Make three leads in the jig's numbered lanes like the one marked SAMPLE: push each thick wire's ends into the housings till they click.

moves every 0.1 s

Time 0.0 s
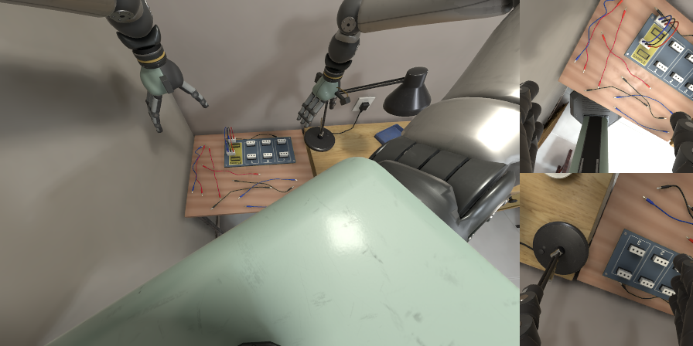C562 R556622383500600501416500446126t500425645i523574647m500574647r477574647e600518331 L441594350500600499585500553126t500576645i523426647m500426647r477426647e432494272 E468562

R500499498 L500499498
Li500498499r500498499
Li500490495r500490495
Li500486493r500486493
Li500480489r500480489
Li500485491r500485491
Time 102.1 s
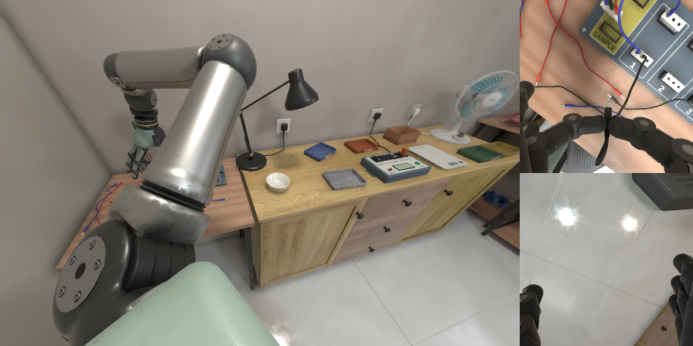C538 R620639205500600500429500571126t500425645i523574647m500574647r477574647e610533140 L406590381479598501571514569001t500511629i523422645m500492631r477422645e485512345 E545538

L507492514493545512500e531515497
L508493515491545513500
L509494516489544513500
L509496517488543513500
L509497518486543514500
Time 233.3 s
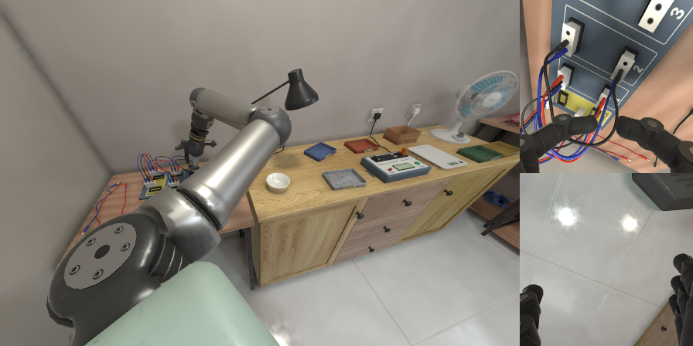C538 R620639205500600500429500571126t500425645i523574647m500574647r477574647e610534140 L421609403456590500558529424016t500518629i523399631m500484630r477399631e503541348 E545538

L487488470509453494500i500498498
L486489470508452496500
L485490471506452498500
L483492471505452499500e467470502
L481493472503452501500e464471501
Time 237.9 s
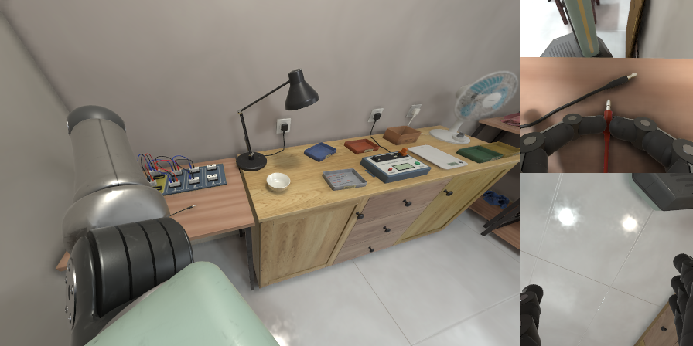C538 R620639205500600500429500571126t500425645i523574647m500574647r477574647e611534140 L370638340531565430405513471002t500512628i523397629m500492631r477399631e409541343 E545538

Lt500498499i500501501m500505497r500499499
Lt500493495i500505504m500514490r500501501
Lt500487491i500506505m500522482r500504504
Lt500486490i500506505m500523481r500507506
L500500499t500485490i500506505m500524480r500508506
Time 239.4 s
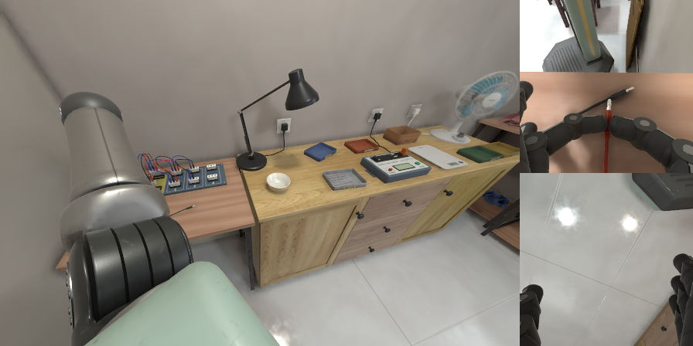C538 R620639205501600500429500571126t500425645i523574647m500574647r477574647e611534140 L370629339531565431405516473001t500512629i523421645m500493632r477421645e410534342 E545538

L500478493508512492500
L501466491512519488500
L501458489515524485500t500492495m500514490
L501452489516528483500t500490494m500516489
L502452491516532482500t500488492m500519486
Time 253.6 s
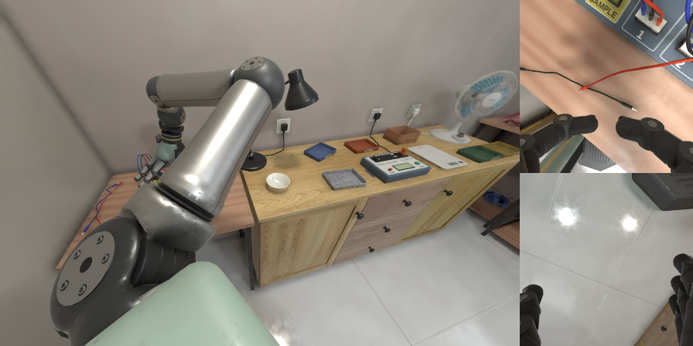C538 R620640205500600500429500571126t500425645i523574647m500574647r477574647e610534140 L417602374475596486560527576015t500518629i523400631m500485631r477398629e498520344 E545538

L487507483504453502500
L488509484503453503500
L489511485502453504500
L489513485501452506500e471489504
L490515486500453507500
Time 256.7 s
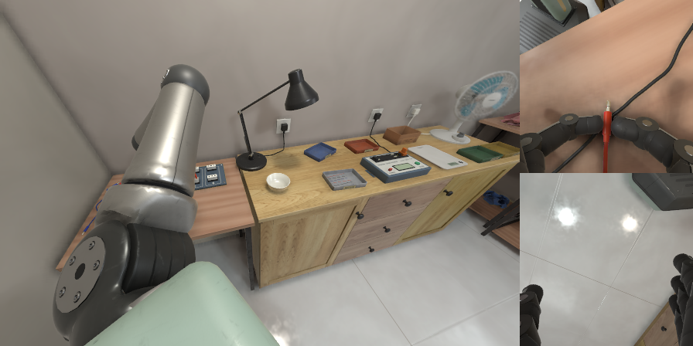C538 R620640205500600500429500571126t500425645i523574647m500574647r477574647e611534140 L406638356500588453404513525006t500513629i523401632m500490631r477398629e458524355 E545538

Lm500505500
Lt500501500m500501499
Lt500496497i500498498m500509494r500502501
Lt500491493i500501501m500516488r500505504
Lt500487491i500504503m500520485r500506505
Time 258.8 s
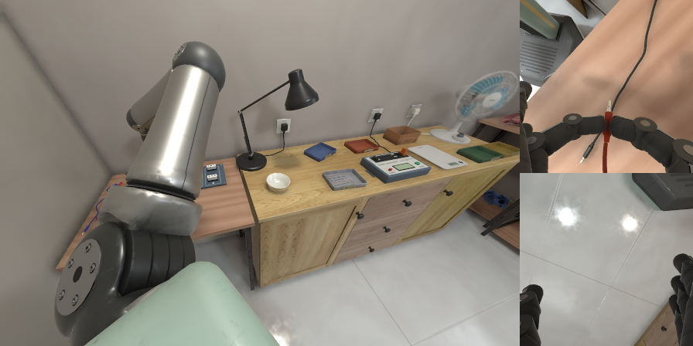C538 R620640205500600500429500571126t500425645i523574647m500574647r477574647e611534140 L409616361493591459424522561002t500512629i523420645m500493630r477416643e471513350 E545538

L514466516503545489500t500491494m500515490e535492488
L514471518502547489500t500489493i500501500m500517489r500502501
L515475518500549490500t500488492i500501500m500519487r500503501
L515478518498549491500t500486490m500521484
L515481519497549493500t500485489m500523482r500503501
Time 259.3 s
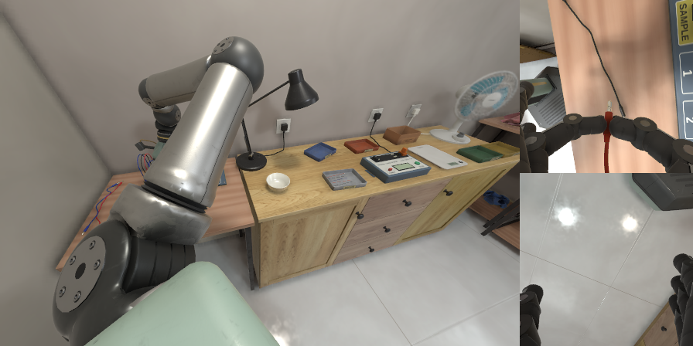C538 R620639205500600500429500571126t500425645i523574647m500574647r477574647e610534140 L417601371480594472504529596002t500512629i523422645m500493630r477420644e489513344 E545538

L515483519497549494500r500502501
L515484519496549495500t500484489m500524482r500502501
L515485519494549497500
L515486520493550499500
L515487520492549500500e522512492
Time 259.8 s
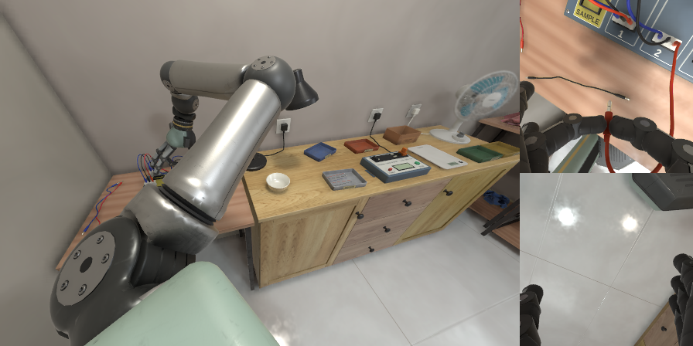C538 R620640205500600500429500571126t500425645i523574647m500574647r477574647e610534140 L426593382468594487580534550001t500512629i523422645m500493631r477422645e504520340 E545538

L515488521490549502500e520512492
L513489521489548504500e518507490
L513491522488548505500e516507491
L513493523487548506500e516514494
L512495524487547507500
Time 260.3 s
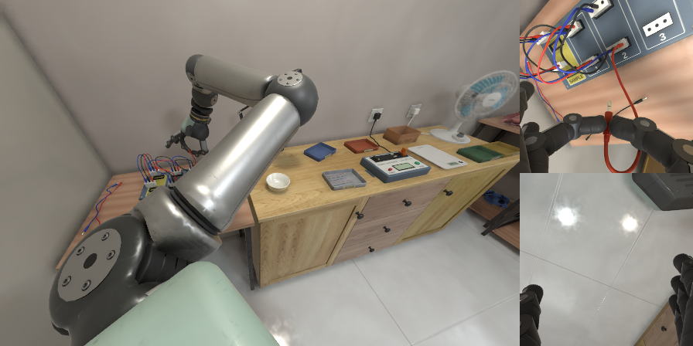C538 R620639205500600500429500571126t500425645i523574647m500574647r477574647e610534140 L433588393457590501586541469001t500512629i523422645m500493631r477422645e514526336 E545538

L509500527485547509500
L506505530484546511500
L500512533484543512500
L494520536484542513500
L488529538485538513500
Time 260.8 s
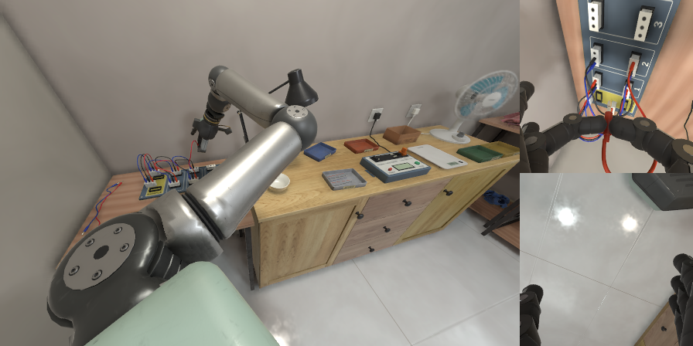C538 R620640205500600500429500571126t500425645i523574647m500574647r477574647e610534140 L436592412447583518514529405001t500512629i523422645m500493631r477422645e516542340 E545538

L484537538486533512500
L485546532488528511500
L486551524490523510500
L483546513494515507500
L478538504497508503500
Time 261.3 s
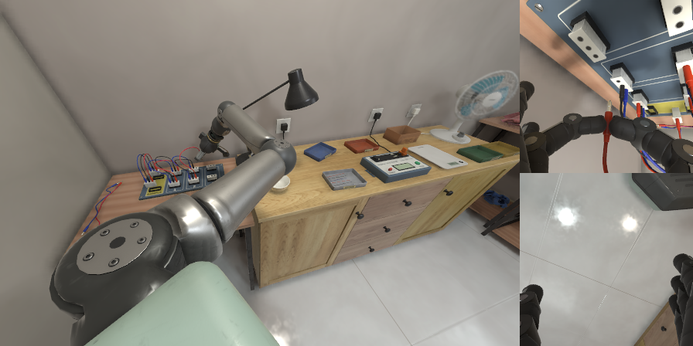C538 R620639205500600500429500571126t500425645i523574647m500574647r477574647e610534139 L428616427442577527464506407001t500512629i523422645m500493631r477422645e509564346 E545538

L476523500499503501500
L478510500t500487491i500501501m500520486r500501500
L487503500t500491494i500503501m500515491r500503501
Lt500492495i500502501m500512493r500502501
L500499499i500501500
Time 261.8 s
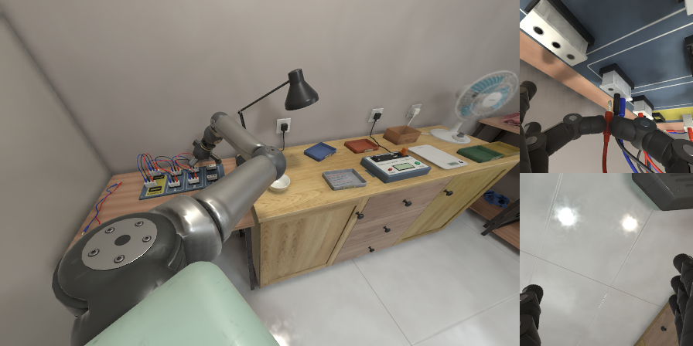C538 R620639205500600500429500571126t500425645i523574647m500574647r477574647e610534140 L420623428442577528462504408002t500512629i523425646m500493631r477424646e504569348 E545538

Li500499500r500499500
L499500499
L498503499
L498506500501500500500
L499508500
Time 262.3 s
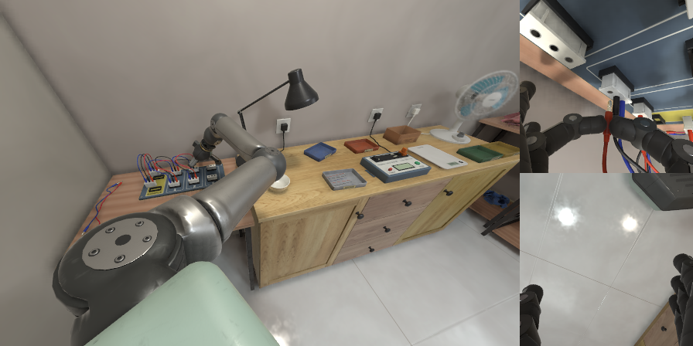C538 R620639205500600500429500571126t500425645i523574647m500574647r477574647e610534140 L419624428442576528462505408002t500512629i523423646m500493631r477423646e504570348 E545538

L499509499
L499508499
L499507500
L500506499i500499499m500513492r500499499
L500506499t500490494m500516490
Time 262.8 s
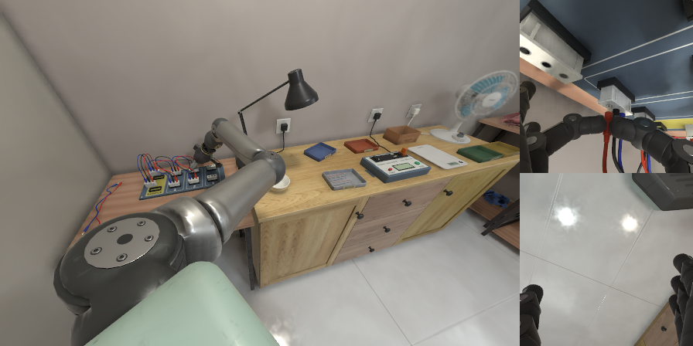C538 R620640205500600500429500571126t500425645i523574647m500574647r477574647e610534140 L419628428442576529462505408002t500512629i523423646m500492631r477423646e504573348 E545538

L500504500500500500500t500488493m500518488
L499503500t500487491m500520485
Lt500485490m500522483
Lt500484489m500524481
hold
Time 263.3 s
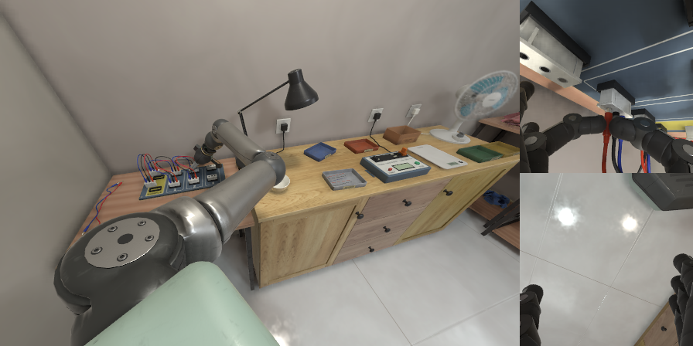C538 R620640205500600500429500571126t500425645i523574647m500574647r477574647e610534140 L419629428442576529462505408002t500512629i523423645m500492631r477422645e504573348 E545538

hold
L500500499t500488492m500519487
L500498499t500496497m500507496
Lt500501500m500501500
L500497499m500499500
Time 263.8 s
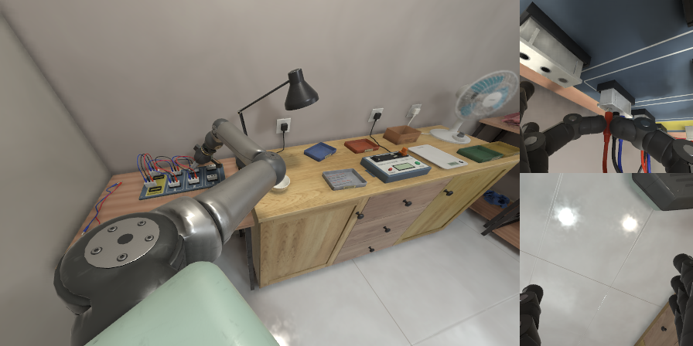C538 R620639205500600500429500571126t500425645i523574647m500574647r477574647e610534140 L419628428442576528462505408003t500512629i523422645m500492631r477422645e504573348 E545538

L499494499499500500500t500501500e500491502
L497491500497500500500t500501500m500499500e496487505
L497489500496500499500t500503499i500498499m500496499r500498499e493490505
L497490500496500499500t500505500i500491495m500493499r500491495e492493505
Lt500504500i500486493m500495499r500484491e495496503
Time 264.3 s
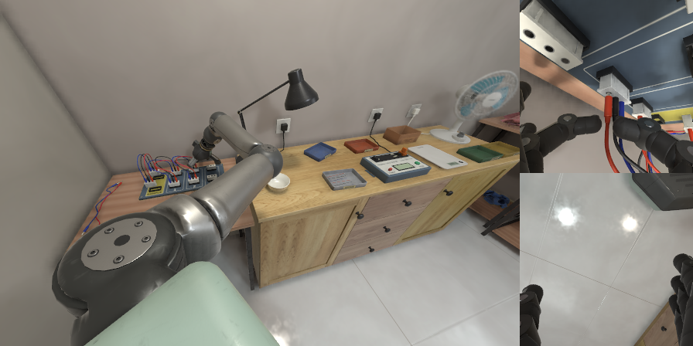C538 R620639205500600500429500571126t500425645i523574647m500574647r477574647e610534140 L418624428442578524462500408012t500516629i523418642m500487631r477417642e502569350 E545538

Lt500501500i500482489r500484490
Lt500499500i500486491r500489493
Lt500497500i500488491m500502500r500489492
L499499499t500494500m500505500
hold
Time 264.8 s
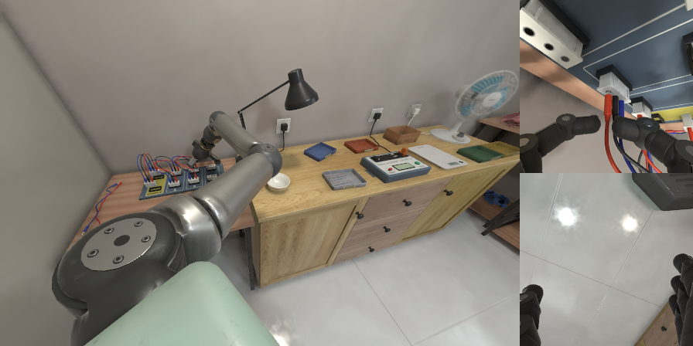C538 R620639205500600500429500571126t500425645i523574647m500574647r477574647e610534140 L418624428442578524462500408008t500513629i523398630m500488631r477399630e502568350 E545538

Lm500505500r500498498
Lt500497500m500505500
Lt500497500m500505500
Lt500496500m500505500
Lt500496500m500501500
Lt500497498m500506497r500500501
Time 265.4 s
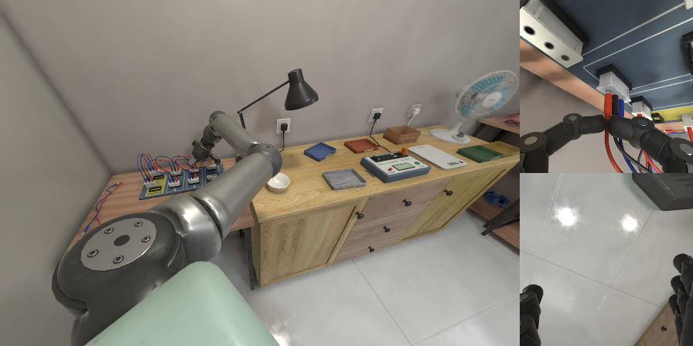C538 R620639205500600500429500571126t500425645i523574647m500574647r477574647e610534140 L418624428442578524462500408000t500510630i523397629m500492632r477398629e501568350 E545538

Lt500496497i500502502m500507496r500503503
Li500503503r500506505
L500502499i500504503r500504503
L501504499m500508495
L501506499t500496497i500503502m500509495r500498498
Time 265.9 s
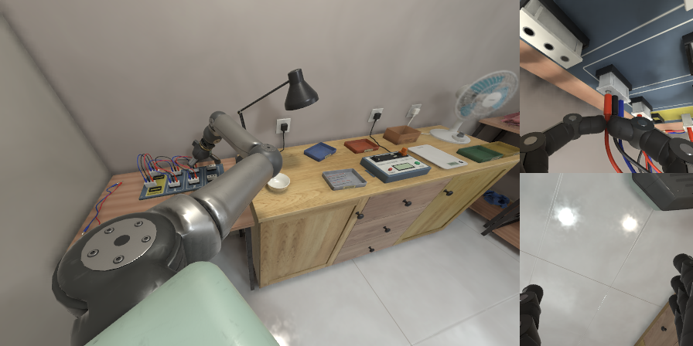C538 R620640205500600500429500571126t500425645i523574647m500574647r477574647e610534140 L418624428442578524462500408000t500510629i523402633m500492631r477406636e502569350 E545538

L501508499t500495497i500505504r500497498
L500510500i500505504m500510495
L499511501t500494497i500505503m500511494r500497498
L498512500t500493497i500503502m500512494
L499512500t500493496i500502501m500513493
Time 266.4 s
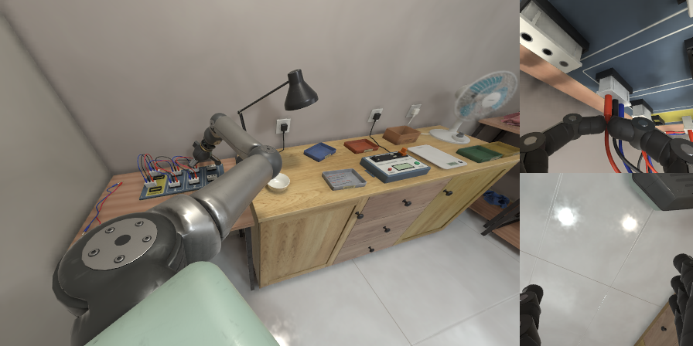C538 R620640205500600500429500571126t500425645i523574647m500574647r477574647e610534140 L418626429442578525462500408000t500510628i523408637m500492631r477404635e501570351 E545538

hold
Lt500492496i500502501m500514492r500501501
hold
Lt500491495i500502502m500515491
Lm500516491r500501501
L500506499t500493497i500498499m500511494r500499499
L500503499t500498499i500492494m500504498r500496496
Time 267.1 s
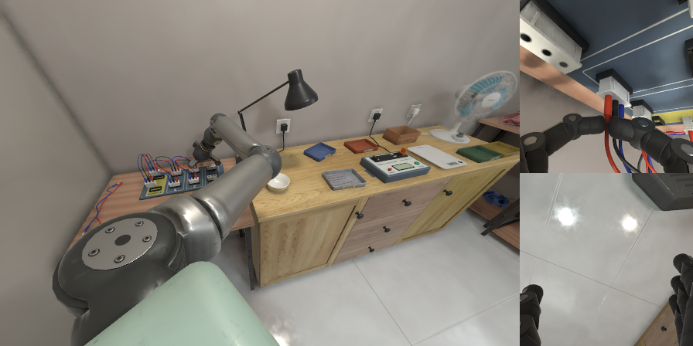C538 R620640205500600500429500571126t500425645i523574647m500574647r477574647e610534141 L418625429442578525462500408000t500510628i523410639m500492630r477405636e501570351 E545538

L501502498t500505501i500489491m500495500r500496497
L505501498t500508501i500490492m500491500r500495496
L515497498t500509501m500490500r500495496
L523489496501498500500t500505500m500495500
L519477486504490498500t500501500r500496496e518480492
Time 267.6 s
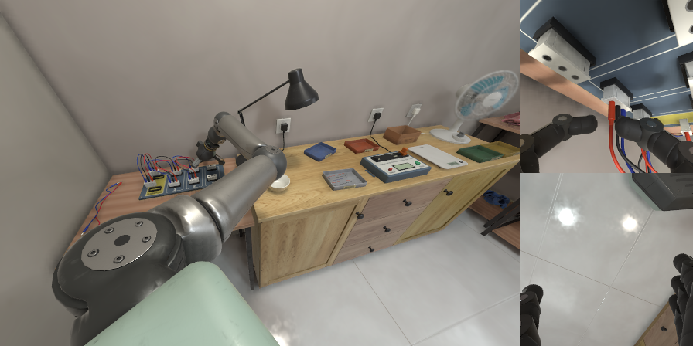C538 R620639205500600500429500571126t500425645i523574647m500574647r477574647e610534140 L425624427442578524462501407016t500518629i523398630m500484630r477400632e506569348 E545538

L509467475508480495500e516471494
L497464467511471492500m500501500r500497497
L488465463513465492500r500497498
L484467463514461493500
L483469464514459494500r500497497
